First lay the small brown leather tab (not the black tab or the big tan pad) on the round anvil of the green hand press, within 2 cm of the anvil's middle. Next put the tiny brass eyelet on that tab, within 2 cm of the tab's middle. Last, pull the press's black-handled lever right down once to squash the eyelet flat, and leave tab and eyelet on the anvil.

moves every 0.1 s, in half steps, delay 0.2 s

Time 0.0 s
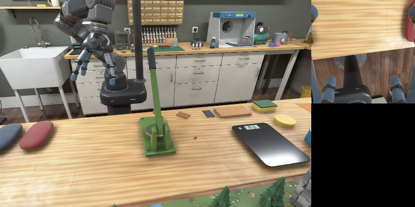C530 R448559402486596478421502561150t500414647i586500647m500586647r414500647e397519482

hold
Ri503500499r497500499
Ri511500495r489500495
Ri517500491r483500491
Ri519500489r481500489
Ri516500489r484500489
Ri512500491r488500491
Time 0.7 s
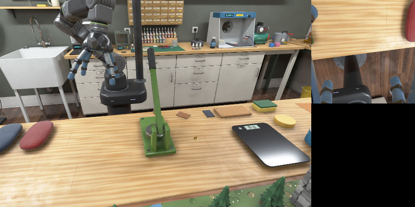C530 R448559402486596478421502561150t500414647i598500641m500586647r402500641e397519482

Ri508500493r492500493
Ri505500496r495500496
hold
Re503494505
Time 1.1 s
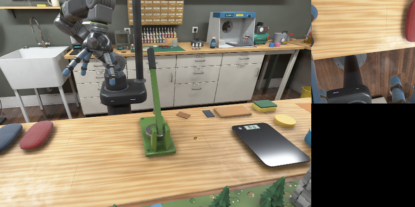C530 R448559402486596478421502561150t500414647i613500630m500586647r387500630e397519482

Re511484514
Re517476521
Rt500502500m500499500e519474522
R506506509507496496500t500507500m500493500
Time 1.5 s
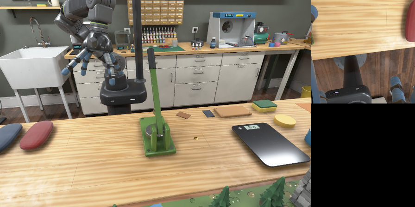C530 R448559402486596478421502561150t500414647i615500629m500586647r385500629e398518483

R515516521516492490500t500512500m500488500
R527528537525490482500t500511500m500489500
R540534548526492478500t500508500m500490500
R557538561520498471500t500506500m500489500
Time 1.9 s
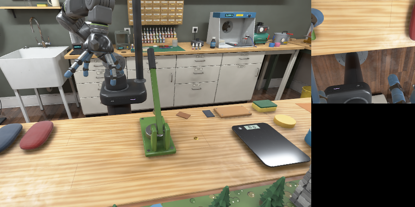C530 R449560404489598483419501559136t500424647i615500629m500576647r385500629e399516485

R572542572513506466500t500505500m500489500
R584540579502518463500t500506500m500490500
R592534579489528461500t500507500m500489500
R598528576479536462500t500507500m500489500
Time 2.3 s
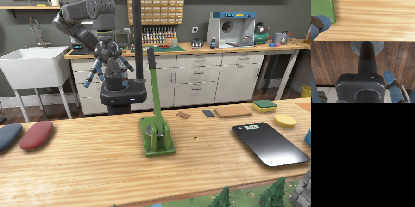C530 R460568416507600494420509559115t500433647i615500629m500563647r385500629e394519484

R603526573470542460500t500508500m500489500
R608524568464542459500t500508500m500488499
R611522563460538460500t500508500m500488495
R613522554457526463500t500507500m500488491
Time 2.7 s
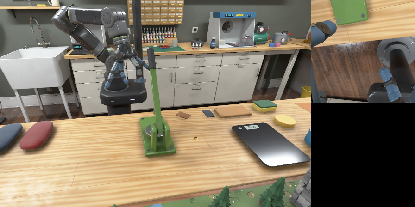C530 R479573428527593476440535572092t500442647i615500629m500550647r385500629e388518495

R614522548452514468500t500509499m500488487
R612524540450498479500t500512495m500496494e585440567
R608526533451484491500t500512492m500497495
R600528522452470505500t500511490
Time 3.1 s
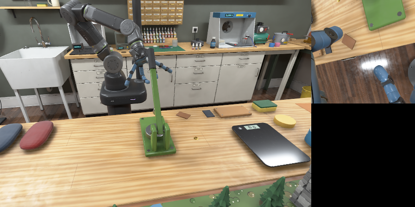C530 R499576437539576447462565566065t500453646i615500629m500534636r385500629e394510510

R592528516451462518500t500505494
R584526509449452530500t500503496
R579524504445446539500t500502497
R569518498441440548500t500503498m500499499
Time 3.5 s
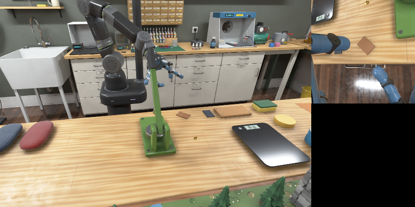C530 R516580440546560435449579536051t500465636i615500629m500533633r385500629e413500518

R559514497439436555500t500502501i497500502m500494497r502500502
R546508496437434558500t500499501i499500500m500500501r501500500
R537504493437434558500t500499499i501500499m500501501
R527500494439434557500t500500497r499500499
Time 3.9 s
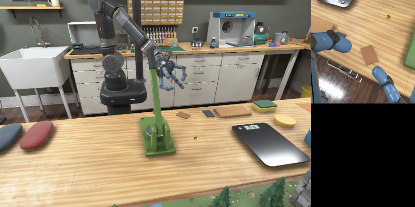C530 R528583440554551434423562485046t500468635i613500630m500530631r386500629e429497518

R521498495439434557500t500501498
R513496495439436555500m500501500
R511498493438436553500
R506498492438438551500
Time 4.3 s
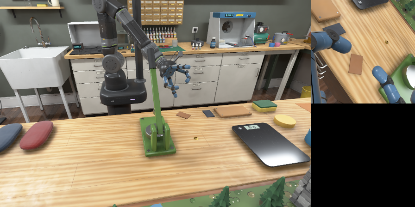C530 R534583439563548439424518437048t500468633i615500628m500532633r385500629e434497518

R505498493437440549500
R503498493437440547500
R501500494439442547500
R498504492441444546500
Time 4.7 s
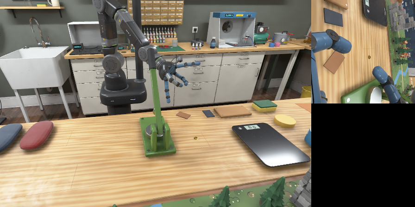C530 R535583438570547446455469416048t500468633i615500628m500532633r385500629e435497517

R498506490441444546500
R498510490441444546500
R497514488441444546500
R499518486441442548500
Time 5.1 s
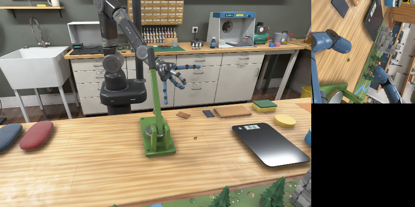C530 R535583436574549453499432427049t500468633i615500628m500532633r385500629e436497516

R499522486442440550500
R498526484443438554500
R498530484444436558500
R500532482448434561500e561508498
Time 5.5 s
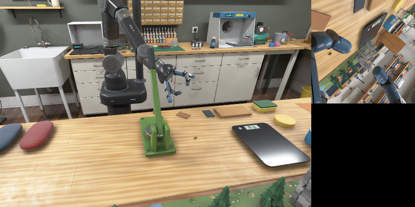C530 R535587434574555461543417463049t500468633i615500628m500532633r385500629e441498515

R502532481453434562500e568512501
R500532484459434563500e577516503
R500530484467436563500e585522505
R501528485474436564500e596530507
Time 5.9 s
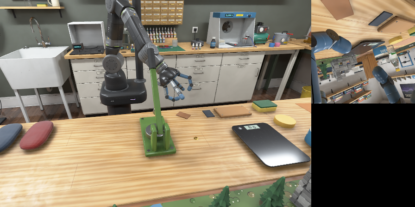C530 R535593431564570470576436513049t500468633i615500629m500532633r385500629e451499515

R501526485480438564500
R501522487488440562500
R502520489493442559500
R502516491498450554500
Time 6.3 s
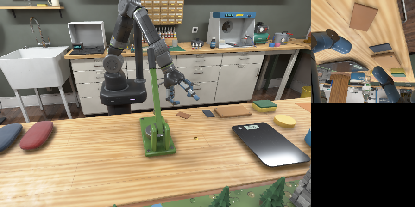C530 R534598429543588479581473553049t500468633i615500629m500532633r385500629e467504516

R501514494502458545500
R503510495504468536500
R501508496504476526500
R502504498502484516500
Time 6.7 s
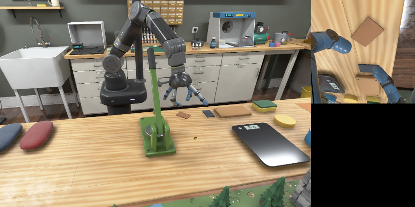C530 R534601428519597488566497575049t500468633i615500629m500532633r385500629e481512514

hold
hold
hold
R502518500505500505500
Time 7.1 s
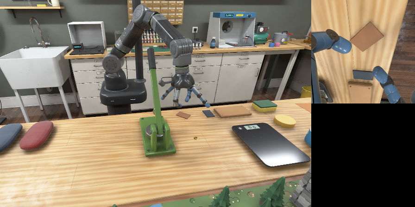C530 R534602427510599490558502581049t500468633i615500629m500532633r385500629e486516512

R504534499508500508500
R506552499513498513500
R506556499513498513500
R506556499511498512500
R504550499508500506500
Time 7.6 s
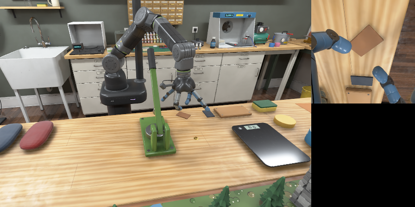C530 R534607427506600494558501581049t500468633i615500629m500532633r385500629e490519509

R502540500
R500530500
R500516500500500500500
hold
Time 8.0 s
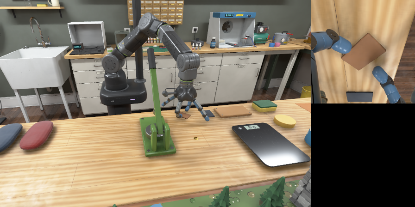C530 R535616427500600500558500582049t500468633i615500629m500532633r385500629e495525505

hold
Rt500502501m500497501
Rt500504501m500495501
hold
Rt500503500m500495500
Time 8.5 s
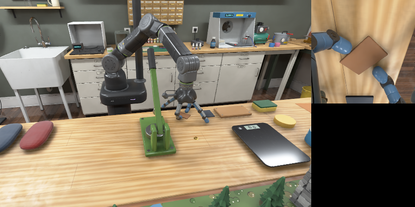C530 R535617427501600500558500582046t500469632i615500629m500531632r385500629e495526505

Rt500505500m500495500
Rm500495500
Rt500499500m500500501
Rt500500499i497500502m500497498r502500502
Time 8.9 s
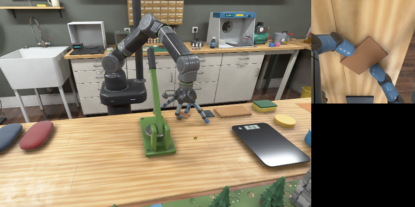C530 R535617427501600500558500582035t500474633i615500629m500526633r385500629e495526505

Rt500502498i494500505m500495497r506500505
Ri494500505m500496498r506500505
Rt500503499i494500505r506500505
Ri494500505m500496499r506500505
Ri493500505r506500505
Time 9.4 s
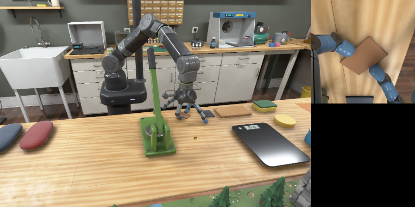C530 R535618427501600500558500582035t500474631i609500633m500525631r390500633e495526505

R498504500i493500504r506500505
R498502500i493500504
R498496500i493500504
R498484498
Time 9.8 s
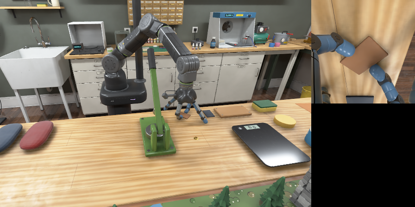C530 R535618427501600500558500582035t500474632i601500639m500525632r391500634e495526505

R488470494494498501500
R474456485488494501500t500503499i496499502m500495498
R449448473475486498500e471460546
R426444464461480492500e461450564
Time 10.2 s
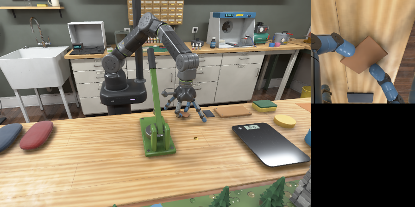C530 R534614426501600498557501582034t500474632i596500642m500524632r396500638e494525505

R410446457450472489500e455448580
R401450453446468490500e440444571
R396456450453464490500e416436538
R394464449462460488500e393432498
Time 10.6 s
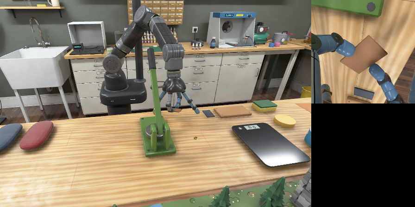C530 R521605419508596475546519587034t500474632i594500643m500524632r396500638e488517515

R398474448475454489500e380438462
R402482451485450489500e393456445
R414486454491452490500e419474443
R426488462495456489500
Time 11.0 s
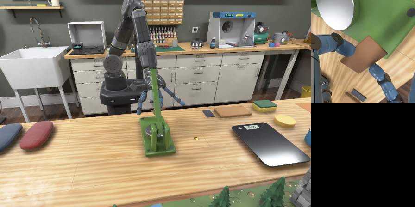C530 R503598409523588459525535590034t500474632i594500643m500524632r396500638e471505517

R451490472496468491500
R474494483
hold
hold
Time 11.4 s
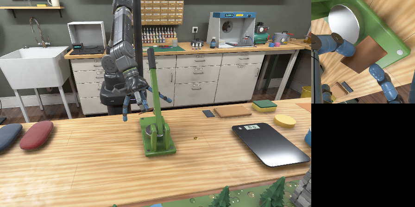C530 R491596403538585463505537593034t500474632i594500643m500524632r396500638e459502508

R500500500
hold
R506502490
R515508476
R526514459500498500500
R532520450
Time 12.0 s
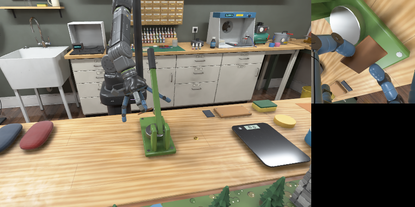C530 R491596402539585464505538592034t500474632i594500643m500524632r396500638e459502507

R533522445
R532524450
R525524457500500500500
R520524471
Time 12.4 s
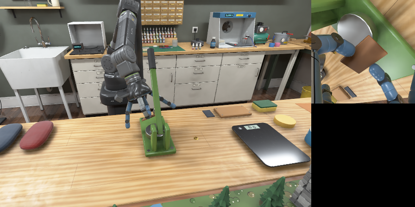C530 R496599394539585464504538593034t500474632i594500643m500524632r396500638e467507500

R514518482
hold
hold
hold
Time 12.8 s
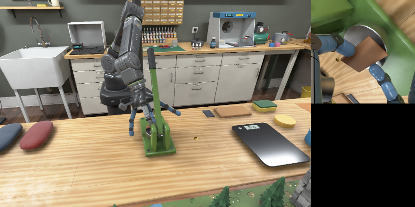C530 R500603388539585464503537593034t500474632i594500643m500524632r396500638e473512494

hold
Rt500502500m500498499
Rt500499500m500501500
hold
Rt500498500m500502500
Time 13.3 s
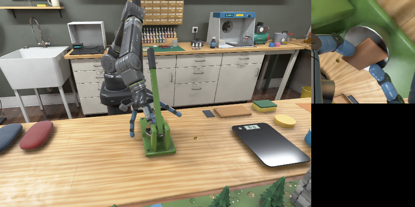C530 R500604388539585464504537593034t500474632i594500643m500524632r396500638e473512494

Rt500495500i508500496m500506500r496500497
Ri514500492m500506500r493500495
Ri515500490
Ri511500492r496500496
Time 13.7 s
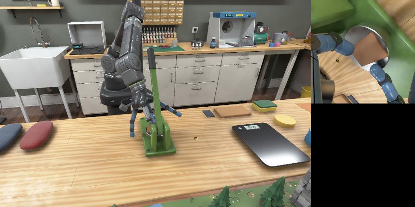C530 R500604388539585464504538593039t500472632i596500642m500527632r395500638e473512494

Ri507500494r496500497
Rr493500494
Ri502500498
Ri503500498r496500496
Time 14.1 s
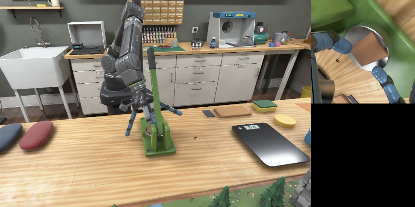C530 R500604388539585464504538593046t500469632i613500631m500531632r392500635e473512494

R497494503
R490482509
R481474523r499500499
R470470538
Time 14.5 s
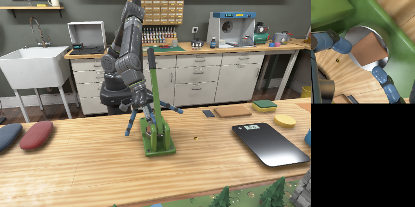C530 R500604388539585464504538593047t500469632i613500631m500531632r386500630e473512494

R463470554
R459474563
R463480564
R472486556
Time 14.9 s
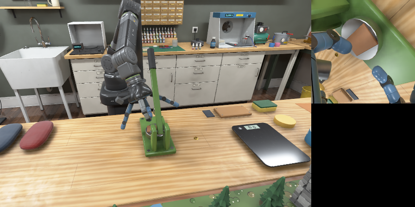C530 R495599394539585464504538593047t500469632i614500630m500531632r386500629e467507500

R483492541
hold
hold
hold
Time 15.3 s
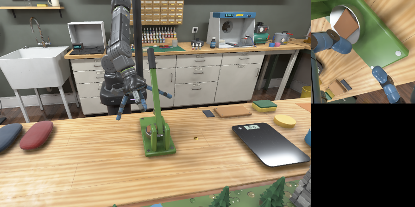C530 R490596404539585464504538593047t500469632i614500630m500531632r386500629e456501508

R505498503
R529494512502512502500t500505500m500494500
R559488523504524501500t500511500m500489500
R588482535506536501500t500500499i499500501m500498499r501500501e535504543
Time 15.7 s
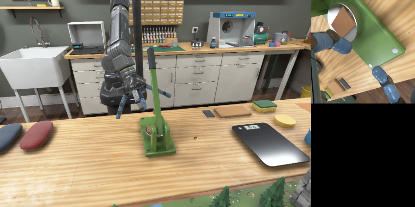C530 R490595405539585464504538593047t500469632i614500630m500531632r386500629e455501509

R601480538508542500500t500501500i501500500m500499500r499500500
R613480538508546500500t500503500m500496500
R617484526506550499500t500504501m500496501
R612498495507546496500t500504500m500496500
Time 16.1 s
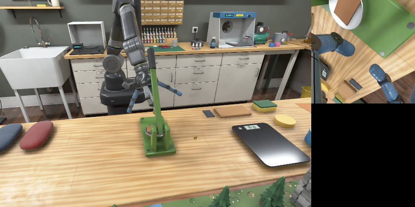C530 R503593410532586461521534592037t500473632i614500630m500525632r385500629e460501515

R601516458509542496500t500501500m500498499r500500499
R585534425518536498500t500503498i498500502m500495497r502500502
R576542413523532503500t500499500i501500499m499500500r499500499
R562542414528526506500t500501499i500500499m500498499r498500498
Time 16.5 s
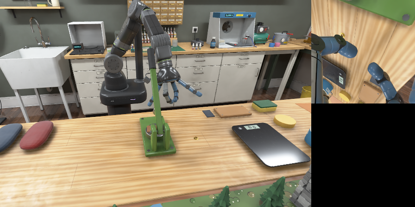C530 R522592410521588457546529584027t500478632i614500630m500521632r387500630e481511521

R550536425527522508500t500500501i502500498m500501501r497500497
R544530434527518508500t500501500i502500498m500499500
R540526442523516509500t500502499i500501500m500496498r500500499
R535522449520514508500t500500501i504500496m500501501r497500498
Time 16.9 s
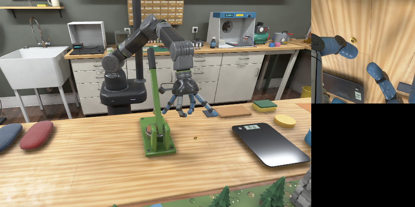C530 R534599396511594469560519578024t500479632i611500632m500519631r389500632e497530501

R528518461516512507500t500500501i504500496r497500498
R515512476i504500496r495500495
R508506490504502501500
hold
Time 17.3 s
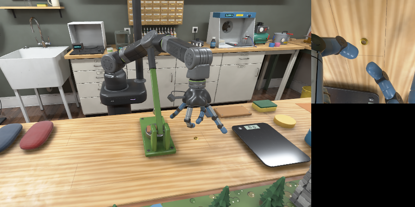C530 R540603387503598481567512573024t500479632i611500632m500519632r389500633e498546481

R502498500500500500500
hold
hold
R502520498508500498500
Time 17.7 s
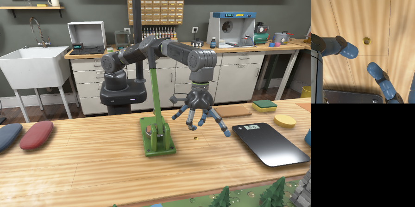C530 R541604386502599483567511573025t500479633i611500633m500520632r386500629e496549477

R503542495518500496500
R501560494522500497500
R501562496520500497500
R502554498514500497500
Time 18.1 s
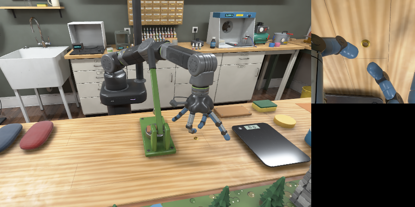C530 R541609385503599489568506573025t500479633i611500633m500520632r386500629e495552473

R500540498
R502522500
Ri502500498
Ri503500498
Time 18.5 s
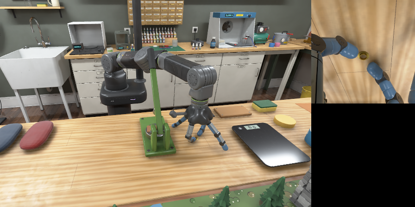C530 R541617385504600497568500574025t500479633i612500632m500520632r386500629e491560465

hold
Ri503500497
Rt500502500i501500499m500498500
Rt500504501m500496501
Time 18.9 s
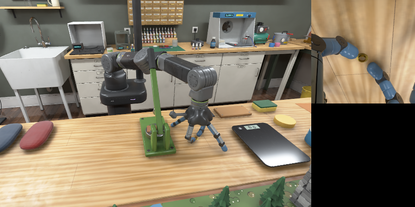C530 R541618386503600498568500574024t500480632i615500629m500520632r386500629e490562464

Ri499500501
Rt500504501m500496501
Rt500504500m500496500
Rt500504500m500495500
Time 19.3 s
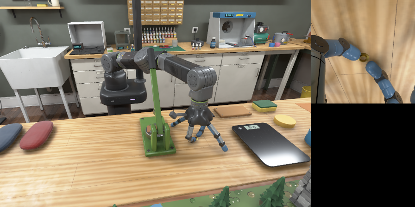C530 R541618385504600497568500574017t500484632i616500627m500516632r386500629e491561465

Rt500504501
Rt500500499i498500502m500499500
Rt500502498i495500504m500496497r501500502
Ri494500505m500495496r504500504
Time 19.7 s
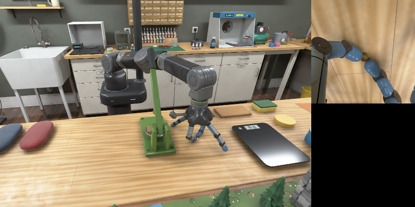C530 R541617385504600497568500574011t500487633i616500628m500514633r386500629e491561465

Rt500503498m500495497r506500505
Ri494500505r506500505
Rr506500505
Ri494500505r506500505
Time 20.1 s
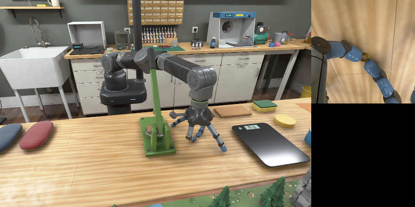C530 R541618385504600497568500574011t500487632i615500628m500514632r390500633e491561465

Rr507500505
hold
hold
hold
Ri494500505r504500503e510504508
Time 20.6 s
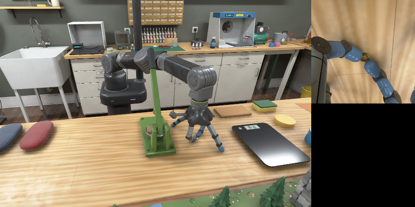C530 R541617385504600497568500574011t500487632i615500629m500514632r396500638e490561464

hold
Re512512509
Rr501500500
Re512518506
